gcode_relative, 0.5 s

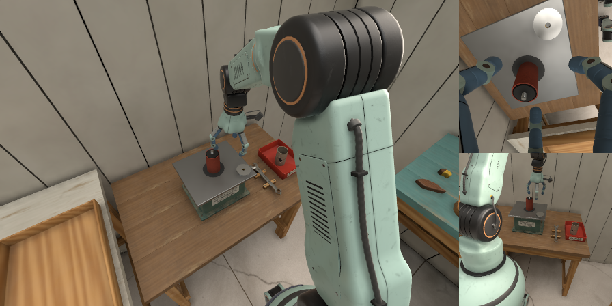R 500 -91 308, 5 3 -100, -69 72 -1, 90, tips 0 -53 146, 46 26 147, -46 27 146. Base. Camera 42 171 821, 60 -34 -73, -49 -87 0

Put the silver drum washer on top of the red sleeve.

G91 G1 X-28.8 Y-37.1 Z-77.6 A-1.2 B2.2 C-6.4 S90.2
